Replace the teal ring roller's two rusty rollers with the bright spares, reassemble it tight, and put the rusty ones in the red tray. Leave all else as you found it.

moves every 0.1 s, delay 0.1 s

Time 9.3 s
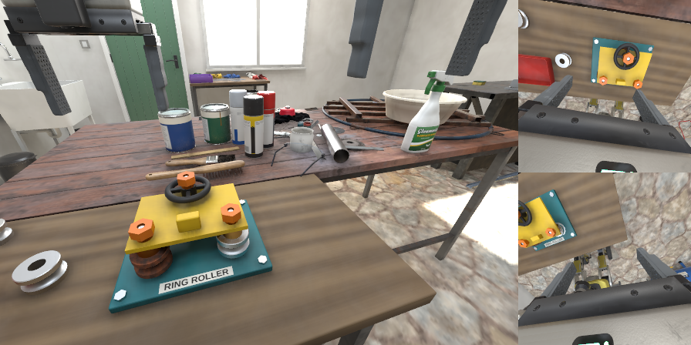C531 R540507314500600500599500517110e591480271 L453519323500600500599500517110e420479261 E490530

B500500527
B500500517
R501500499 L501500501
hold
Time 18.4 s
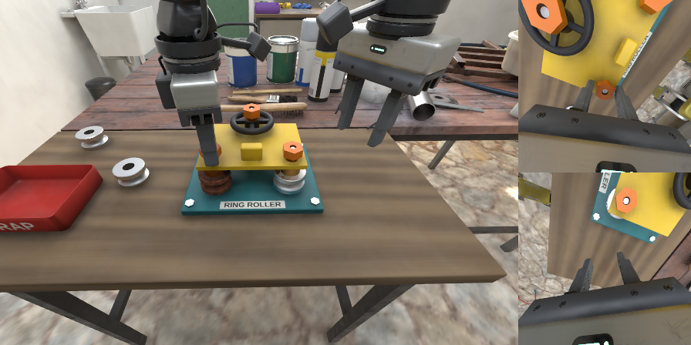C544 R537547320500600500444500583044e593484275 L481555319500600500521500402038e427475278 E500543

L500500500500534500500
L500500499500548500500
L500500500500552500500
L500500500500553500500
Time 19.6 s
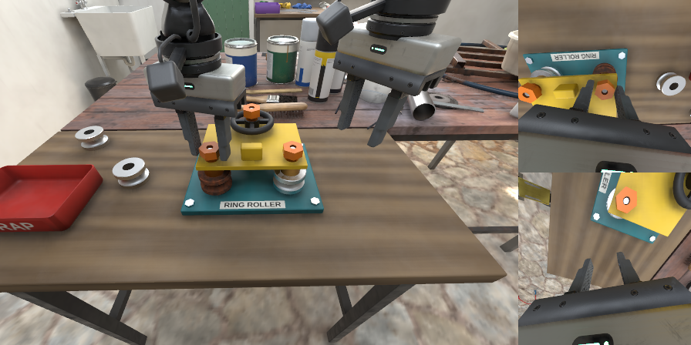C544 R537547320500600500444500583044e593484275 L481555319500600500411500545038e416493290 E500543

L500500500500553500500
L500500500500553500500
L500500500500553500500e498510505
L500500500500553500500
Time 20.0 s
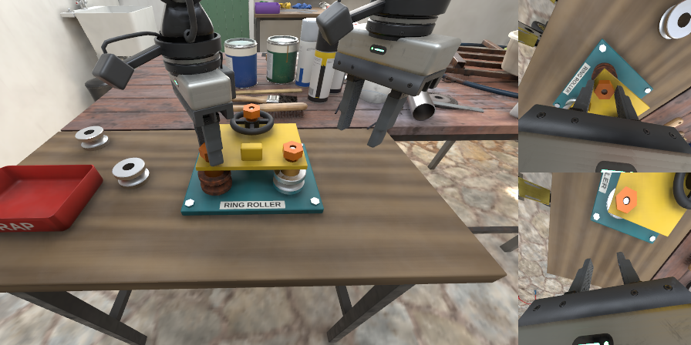C544 R537547320500600500444500583044e593484275 L481555319500600500471500596038e414498293 E500543

L500500500500552500500
L500500500500552500500
L500500500500553500500e499509504
L500500500500553500500
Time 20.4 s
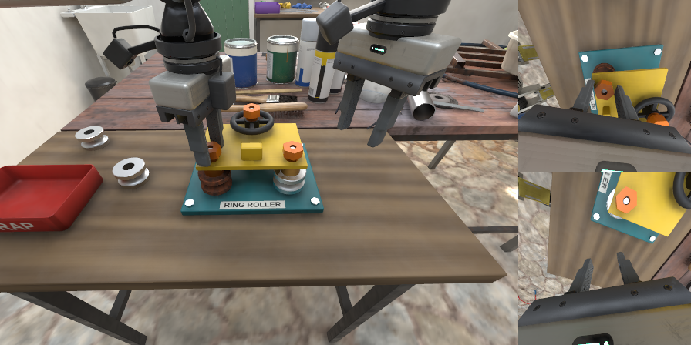C544 R537546320500600500444500583044e593484275 L481555319500600500548500588038e413503295 E500543

L500500500500553500500
L500500500500553500500
L501501500500553500500e500508504
L500501500500552500500
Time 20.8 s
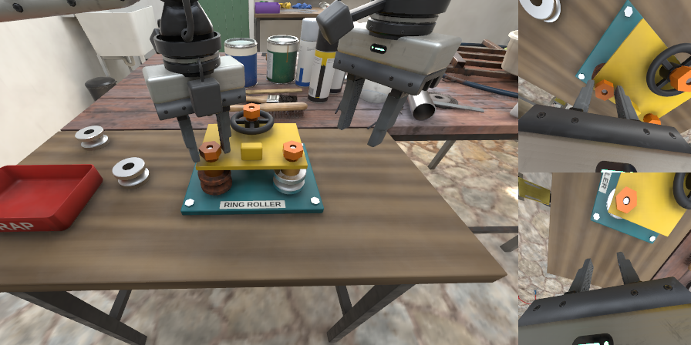C544 R537546320500600500444500583044e593484275 L481555319500600500597500526038e413508297 E500543

L500500500500552500500
L500500500500541500500
L501500500500520500500
hold
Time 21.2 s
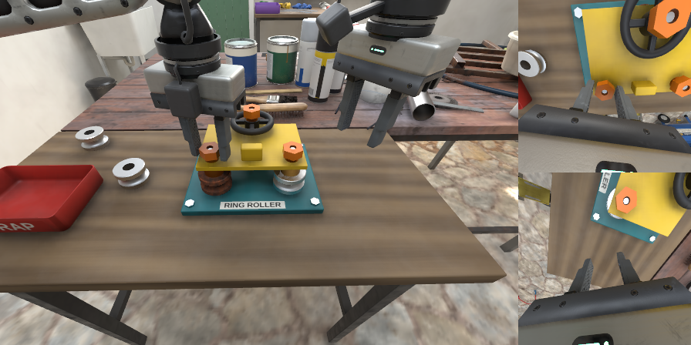C544 R537547320500600500444500583044e593484275 L481555319500600500595500469038e413511298 E500543

hold
L500500500500499500461
hold
hold
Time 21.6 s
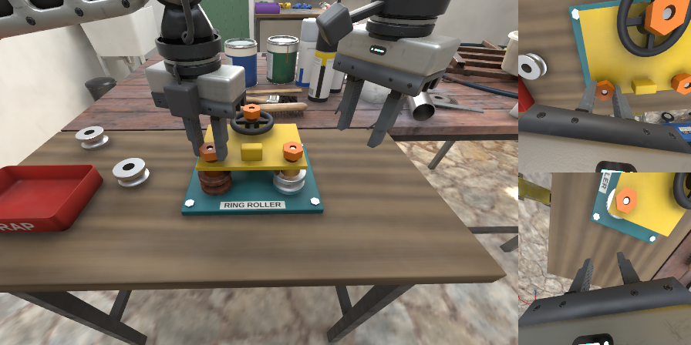C544 R537547320500600500444500583044e593484275 L481555319500600500595500469028e413511298 E500543

hold
L500500500500488500500e500495498
L500500500500467500500
L500499500500452500500
L500499500500447500500e500489496
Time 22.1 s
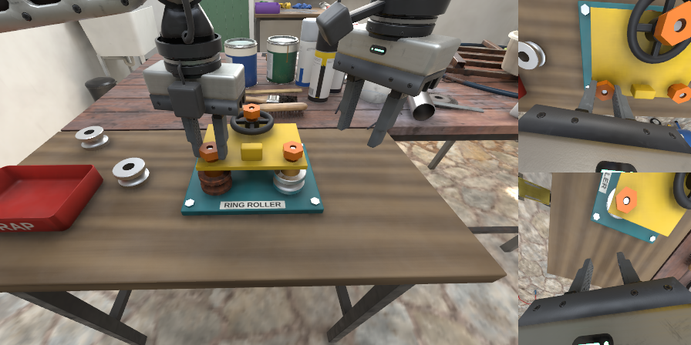C544 R537547320500600500444500583044e593484275 L481555319500600500600500502028e413509297 E500543

L500499500500446500500
L501499500500446500500
L501499500500447500500e501489495
L501499500500447500500
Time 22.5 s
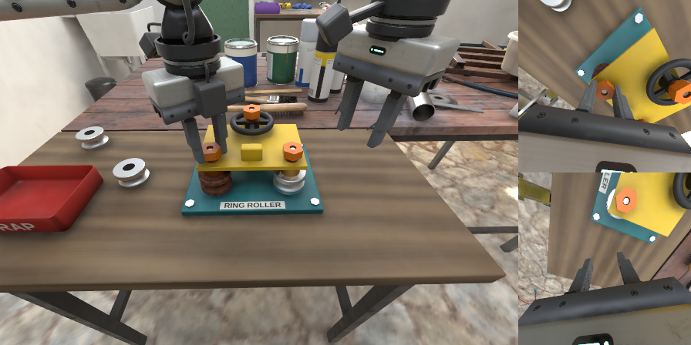C544 R537547320500600500444500583044e593484275 L481555319500600500567500574028e413504295 E500543

L501499500500447500500
L501499500500447500500e502488495
L501499500500446500500
L501499500500446500500
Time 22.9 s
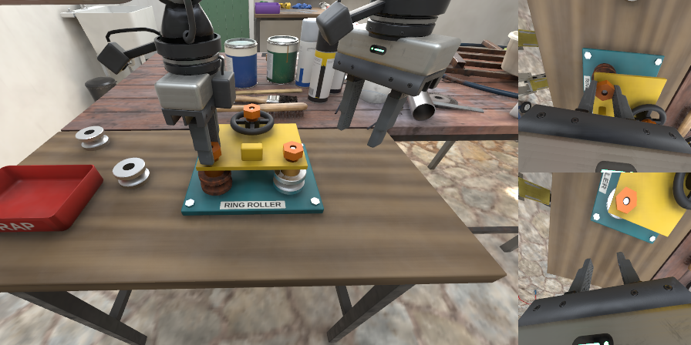C544 R537547320500600500444500583044e593484275 L481555319500600500492500600028e414499293 E500543

L501499500500447500500e504487494
L501499501500447500500
L501499501500446500500
L501499501500446500500e506486493
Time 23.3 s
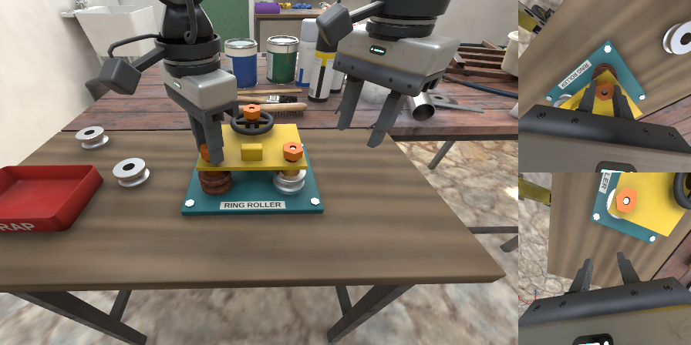C544 R537547320500600500444500583044e593484275 L481555319500600500422500563028e415494290 E500543

L501499501500447500500
L501499501500447500500
L500499501500446500500
L500499501500446500500e509484490
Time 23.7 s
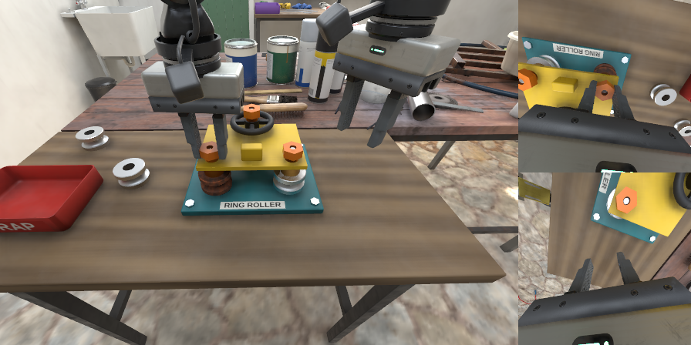C544 R537547320500600500444500583044e593484275 L481555319500600500401500486028e417488287 E500543

L500499501500446500500
L500499501500447500500
L500499501500447500500
L500499501500446500500
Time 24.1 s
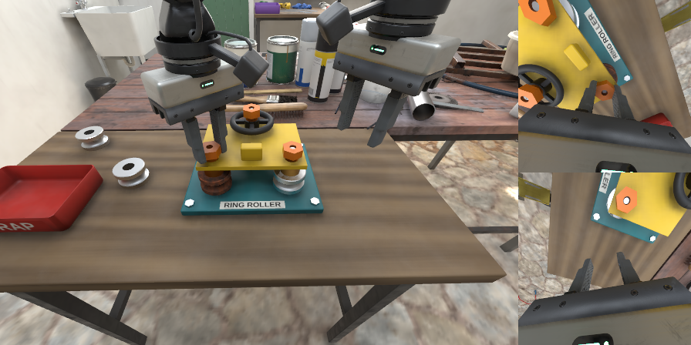C544 R537547320500600500444500583044e593484275 L481555319500600500442500419028e421482283 E500543

L500499501500446500500e514484488
L500499500500447500500
L500499500500459500500
L500499500500481500500
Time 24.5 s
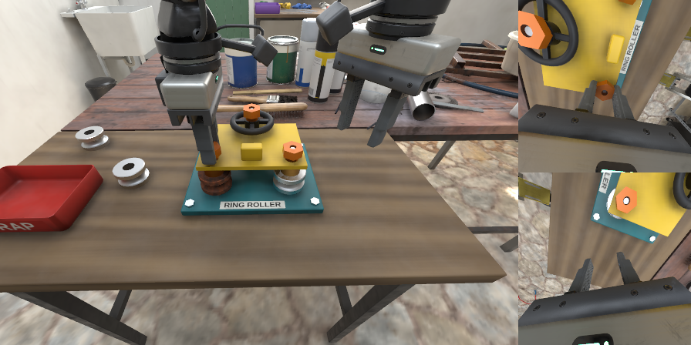C544 R537547320500600500444500583044e593484275 L481555319500600500517500401028e427476278 E500543

L500499500500495500500
hold
hold
hold
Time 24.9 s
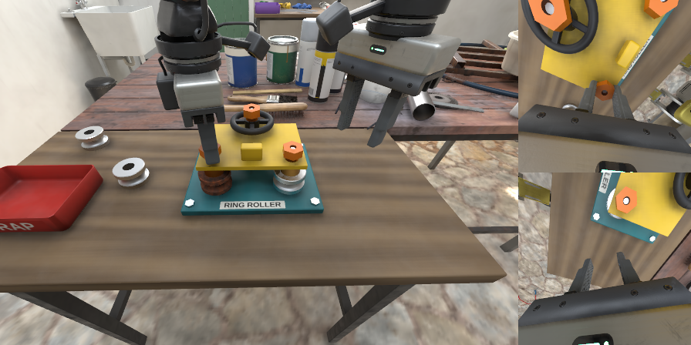C544 R537547320500600500444500583044e593484275 L481555319500600500527500404028e428475278 E500543

hold
hold
hold
L500499500500501500510
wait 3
L500500500500512500500
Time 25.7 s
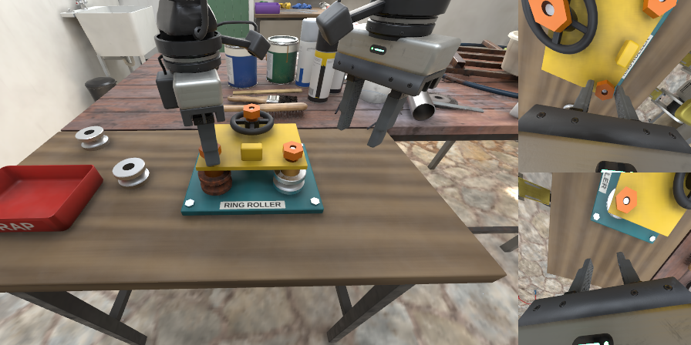C544 R537547320500600500444500583044e593484275 L481555319500600500526500403038e427475278 E500543

L500500500500533500500
L500500500500547500500
L499500500500552500500
L500500500500553500500
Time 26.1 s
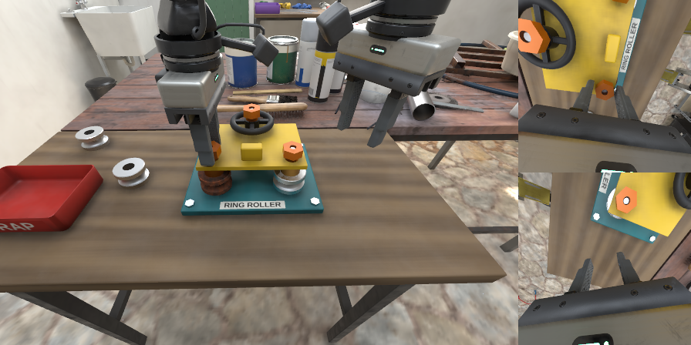C544 R537547320500600500444500583044e593484275 L481555319500600500474500403038e422481282 E500543

L500501500500553500500
L500500500500552500500e493512509
L500500500500552500500
L500500500500553500500
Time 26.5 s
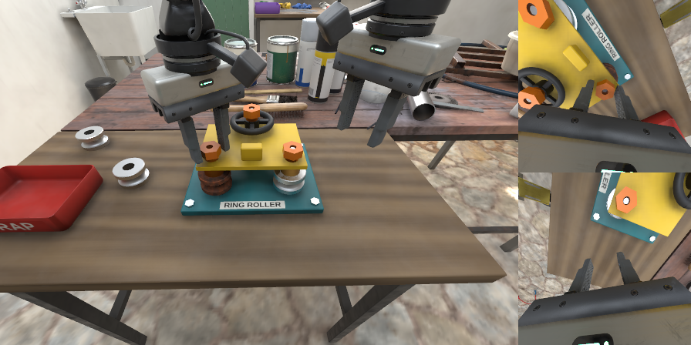C544 R537547320500600500444500583044e593484275 L481555319500600500412500452038e418487286 E500543

L500500500500553500500
L500500500500553500500
L500500500500553500500e496511506
L500500500500552500500
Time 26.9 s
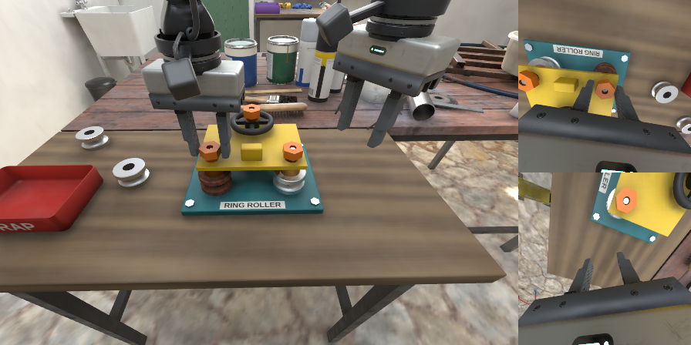C544 R537547320500600500444500583044e593484275 L481555319500600500405500530038e416493290 E500543

L500500500500552500500
L500501500500553500500
L500500500500553500500e497511505
L500500500500553500500
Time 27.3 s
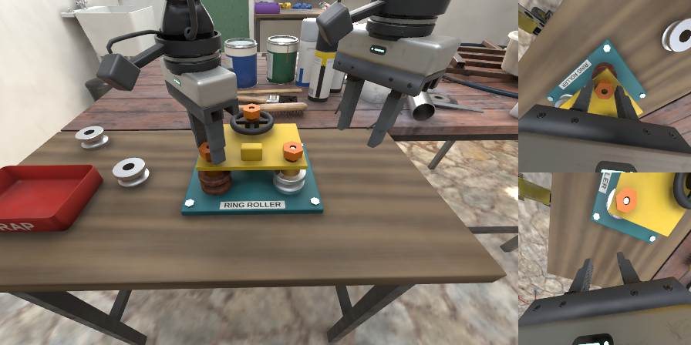C544 R537547320500600500444500583044e593484275 L481555319500600500456500590038e414498293 E500543

L500500500500553500500
L500500500499552500500e498510505
L500500500500552500500
L500500500500553500500
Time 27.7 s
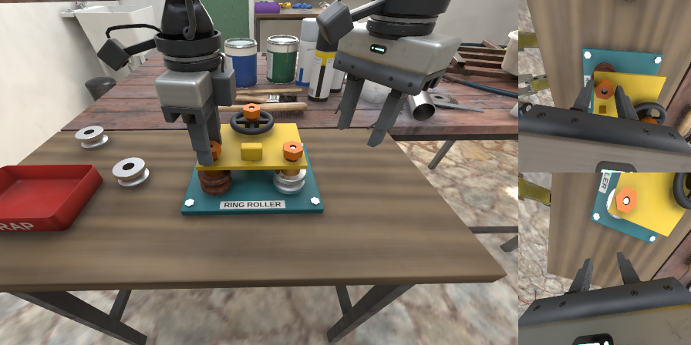C544 R537547320500600500444500583044e593484275 L481555319500600500533500594038e413503295 E500543

L500501500500553500500e499509504
L500500500500553500500
L500500500500553500500
L500500500499553500500
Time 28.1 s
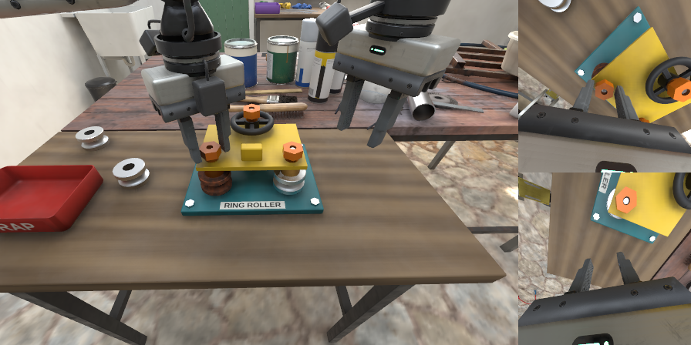C544 R537547320500600500444500583044e593484275 L481555319500600500591500541038e413508297 E500543

L500500500500552500500e501508503
L501500500500540500500
L500500500500520500500
hold
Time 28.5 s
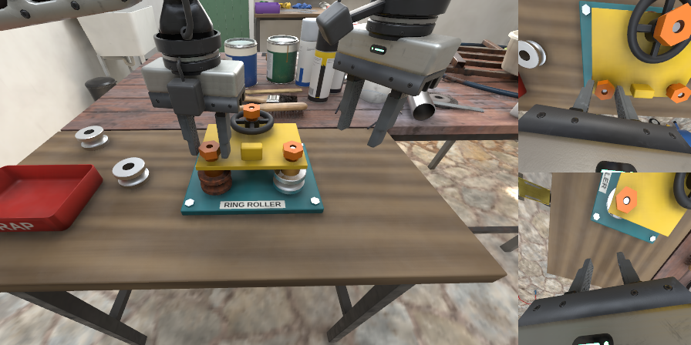C544 R537546320500600500444500583044e593484275 L481554319500600500597500476038e413510298 E500543

hold
L500500499500499500461
hold
L500500500
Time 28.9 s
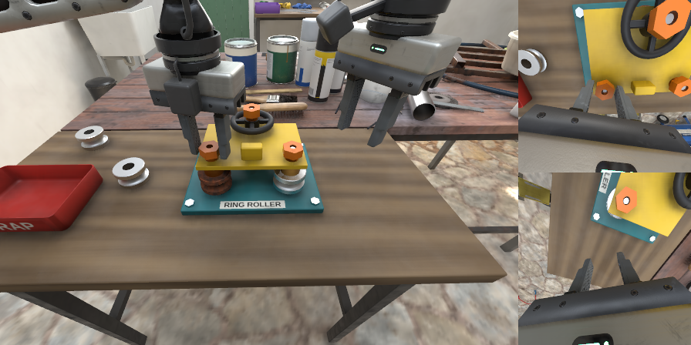C544 R537546320500600500444500583044e593484275 L481554319500600500597500475028e413510298 E500543

hold
L500500500500488500500
L500500500500467500500
L500500500500452500500e500490496
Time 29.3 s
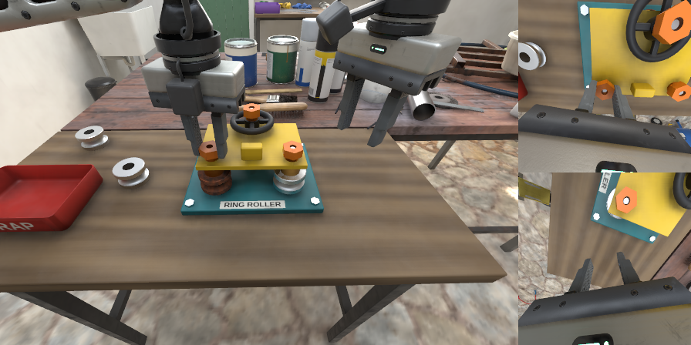C544 R537546320500600500444500583044e593484275 L481554319500600500600500498028e413510297 E500543

L500500500500448500500
L501500500500447500500
L501500500500447500500e501489496
L501500500500447500500
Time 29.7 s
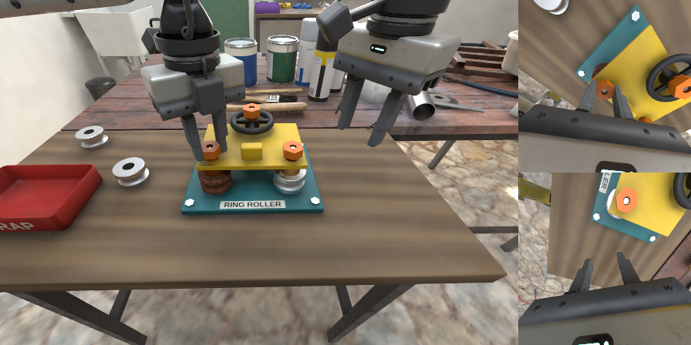C544 R537546320500600500444500583044e593484275 L481554319500600500571500571028e413505296 E500543

L501500500500447500500
L501500500500448500500e502489495
L501500500500448500500
L501500500500447500500
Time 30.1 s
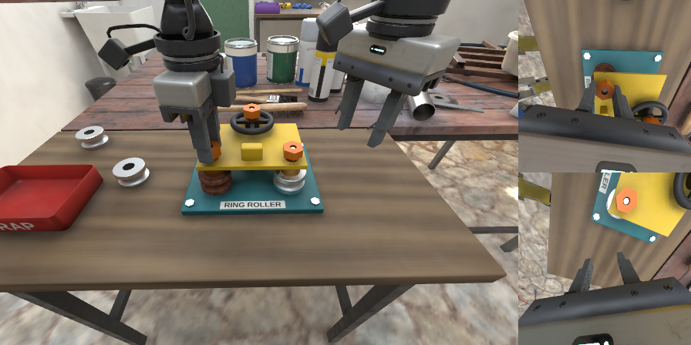C544 R537547320500600500444500583044e593484275 L481554319500600500499500600028e414500294 E500543

L501500500500447500500e503487494
L501500500500447500500
L501500500500447500500
L501500500500447500500
